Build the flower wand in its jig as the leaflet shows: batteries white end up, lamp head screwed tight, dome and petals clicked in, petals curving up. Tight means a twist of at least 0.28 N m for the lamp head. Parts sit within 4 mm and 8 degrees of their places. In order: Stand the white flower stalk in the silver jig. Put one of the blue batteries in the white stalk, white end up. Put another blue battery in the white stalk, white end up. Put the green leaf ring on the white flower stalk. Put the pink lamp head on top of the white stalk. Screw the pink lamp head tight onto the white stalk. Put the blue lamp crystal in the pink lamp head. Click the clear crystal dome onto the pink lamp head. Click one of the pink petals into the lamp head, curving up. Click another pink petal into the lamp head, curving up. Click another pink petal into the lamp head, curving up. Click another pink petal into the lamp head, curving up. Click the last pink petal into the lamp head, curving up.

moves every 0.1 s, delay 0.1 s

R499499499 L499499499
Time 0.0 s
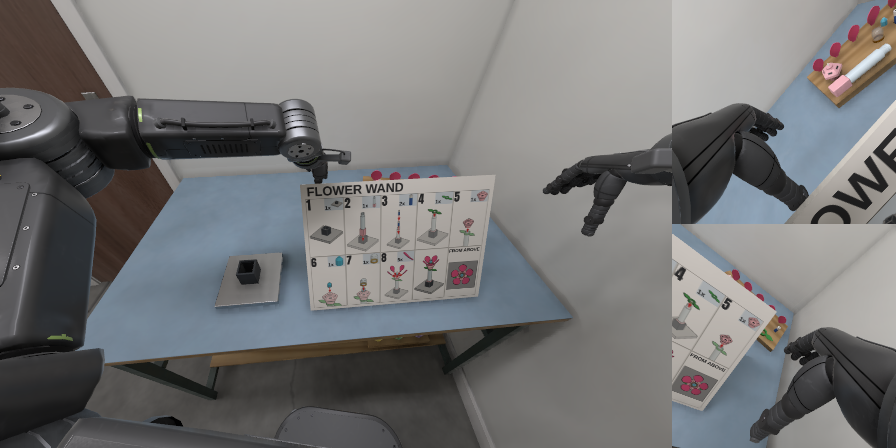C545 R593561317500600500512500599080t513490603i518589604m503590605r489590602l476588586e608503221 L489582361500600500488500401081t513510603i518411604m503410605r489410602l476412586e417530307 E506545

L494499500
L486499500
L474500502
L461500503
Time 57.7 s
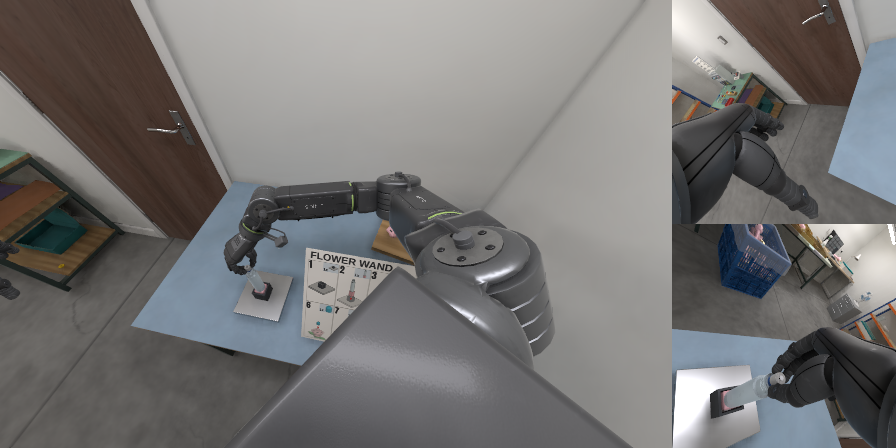C551 R440635320496600503418499443009t512528605i521551606m506549606r492536547l482535543e533588337 L372580290500600500569500428081t513510603i518411604m503410605r489410602l476412586e382531197 E456551

R506478503489504505500t500490499i500511500m500511499r500500501l500500502
R510480508481507509500t500485499i499516500m499516499r500498505l500498504
R517483514475511513500t500484499i499517500m499516500r500499504l501497504
R524483520472514516500i500509500r500497504l501498504
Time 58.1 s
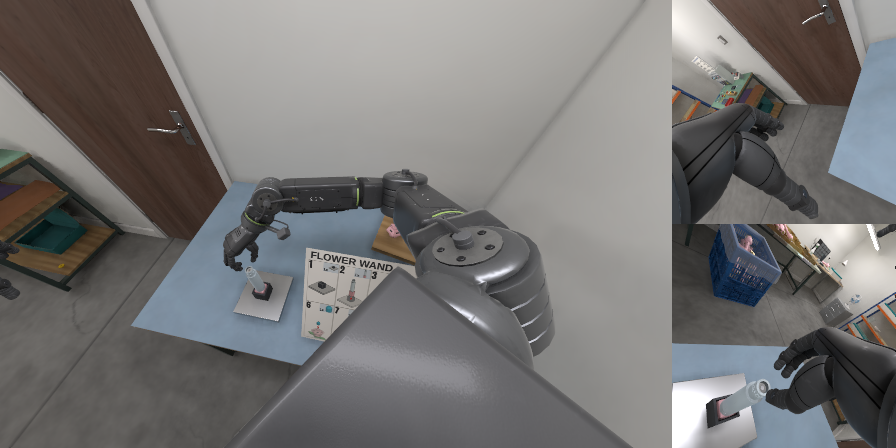C551 R441628320491599493416489447027t512520605i520561605m506559605r492536549l482535545e537587338 L372580290500600500569500428081t513510603i518411604m503410605r489410602l476412586e383531197 E456551

R534483527472517518500t500495500i500502500r500498503l500500502
R543484532474519518500l500500502
R552487536480518517500r500500502
R559491537486517515500l500500501
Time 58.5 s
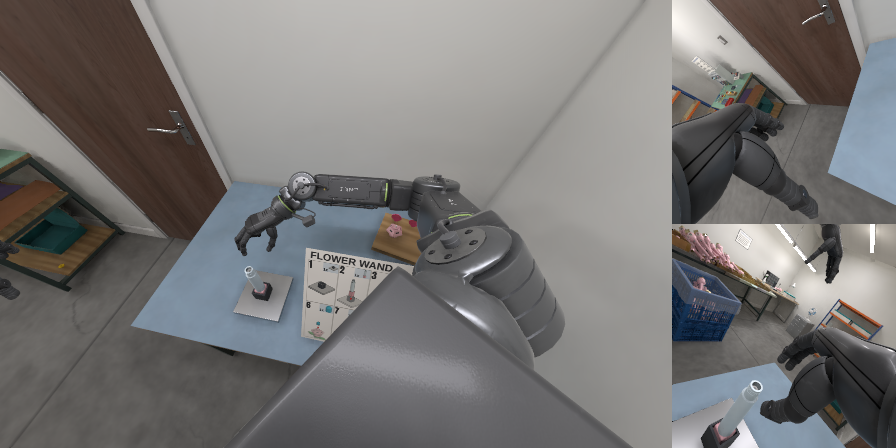C551 R452622329465587464414455475047t512509604i520569605m506569605r492533553l482533549e560588332 L372580290500600500569500428081t513510603i518411604m503410605r489410602l476412586e382531196 E456551

R564498535493514512500l500500501
R568505532500510508500r500501501
R570511527506505504500
R571516522511500500500
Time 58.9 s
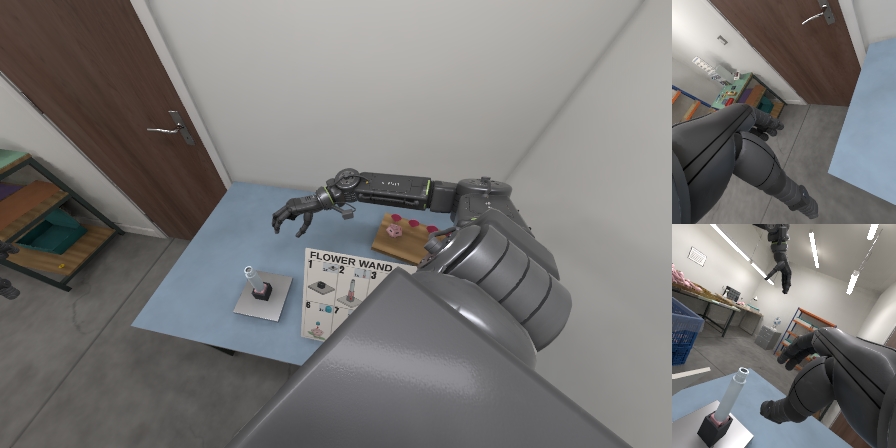C551 R470620339449578464418443491047t512510604i520569605m506569605r492533555l482533550e574583326 L371580290500600500569500428081t513510603i518411604m503410605r489410602l476412586e382531197 E456551

R570520517514495496500
R570523513515490492500e518463497
R570524509515485489500
R570526507515481487500
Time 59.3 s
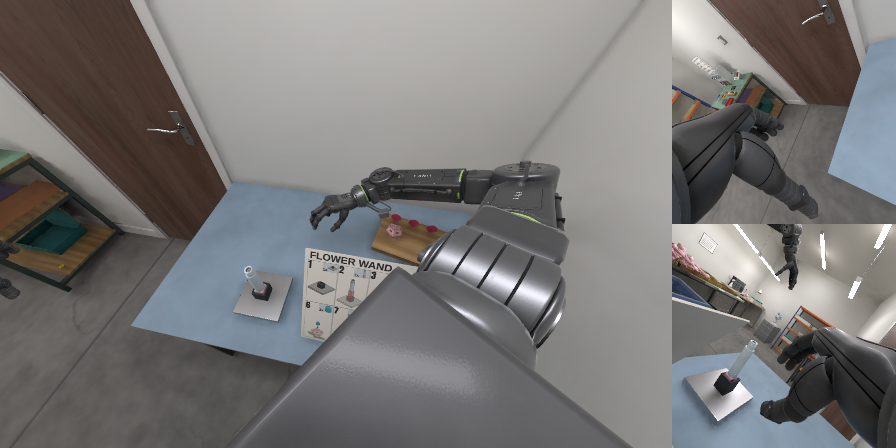C551 R496628347454585475417449479047t512510604i520569605m506569605r492534555l482533550e585567323 L371580290500600500569500428081t513510603i518411604m503410605r489410602l476412586e382531197 E456551

R569526504514478485500
R569527502512476483500
R571526500510475482500
R572526498507474482500
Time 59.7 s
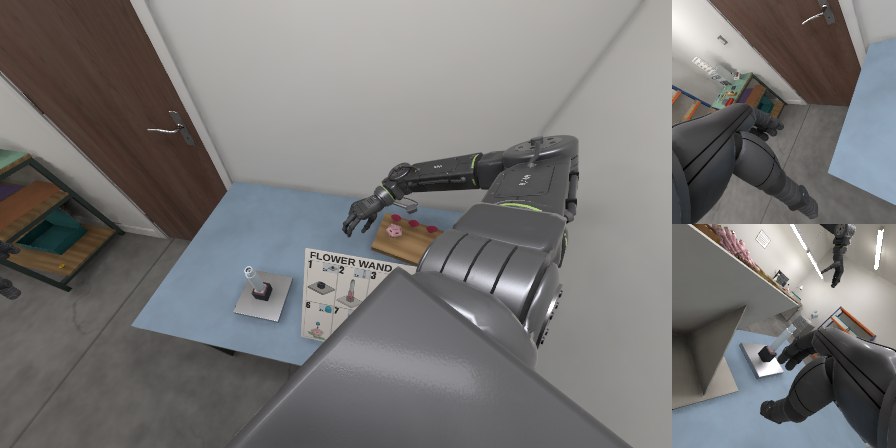C551 R520638349474595480419468452047t512510604i520569605m506569605r492534555l482533550e584559325 L371580290500600500569500428081t513510603i518411604m503410605r489410602l476412586e382532197 E456551

R574524496505475482500
R575523495504476483500
R576521494504478484500
R576519492503479486500
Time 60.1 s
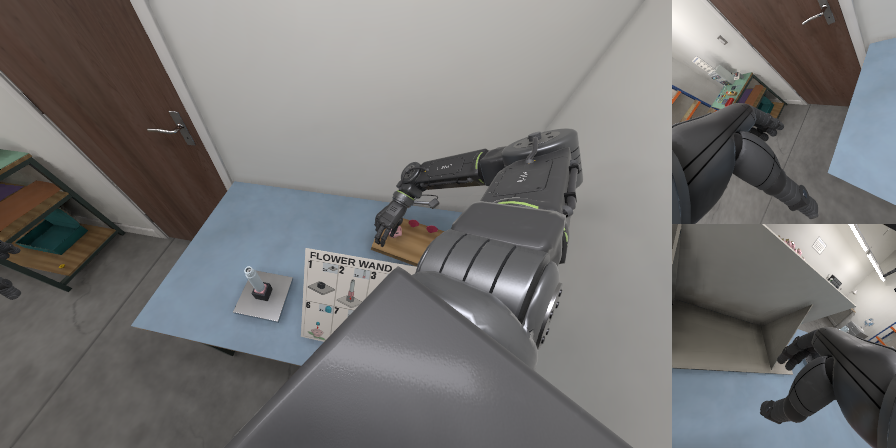C551 R544647348497598483431486429047t512510604i520569605m505569605r492534555l482533550e584558325 L371580290500600500569500428081t513510603i518411604m503410605r489410602l476412586e382532197 E456551

R577517490502480488500
R578516489502480491500
R578514489502481494500
R578513488502481497500
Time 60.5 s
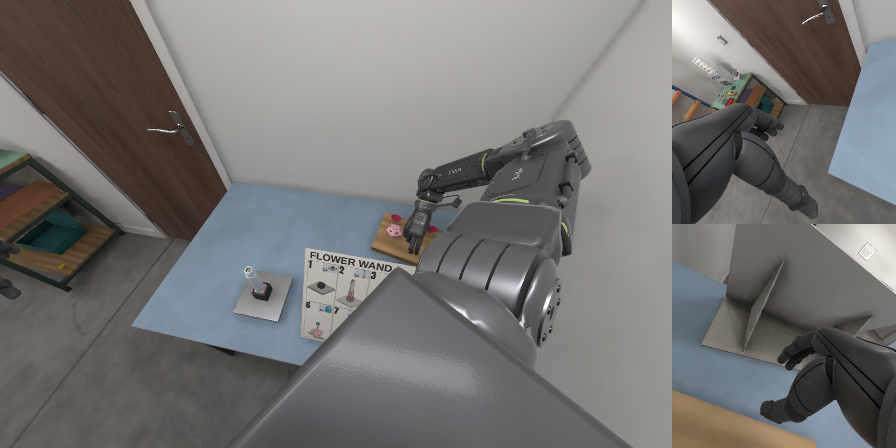C551 R570653346513598487448495415047t512510604i520569605m506569605r492534555l482533550e584556326 L371580290500600500569500428081t513510603i518411604m503410605r489410602l476412586e382532197 E456551

R576513486503482501500
R572513486504482506500
R560514487506483511500
R546516489507485514500
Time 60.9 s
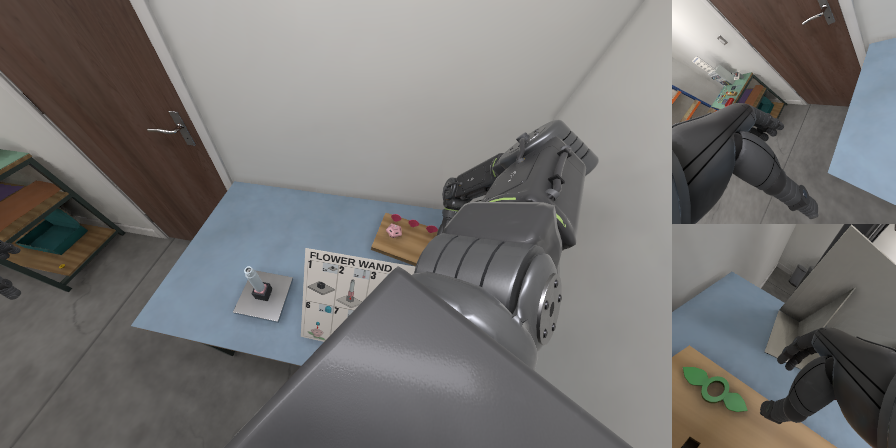C551 R595658342511599493466497406047t512510604i520569605m506569605r492534555l482533550e585558325 L371580290500600500569500428081t513510603i518411604m503410605r489410602l476412586e382532197 E456551

R528520492506489511500
R514523495
R505523497
R501520498
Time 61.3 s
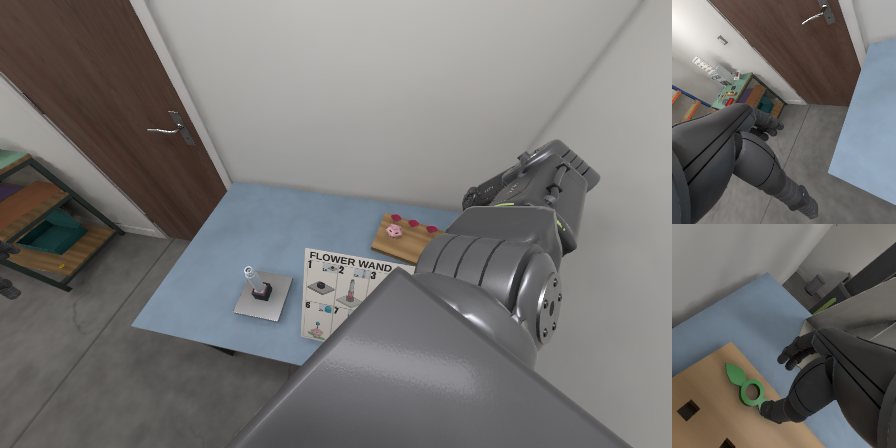C551 R604665341499600499478499403047t512510604i520569605m506569605r492534555l482533550e588567320 L371580290500600500569500428081t513510603i518411604m503410605r489410602l476412586e382532197 E456551

R500513499
hold
hold
hold
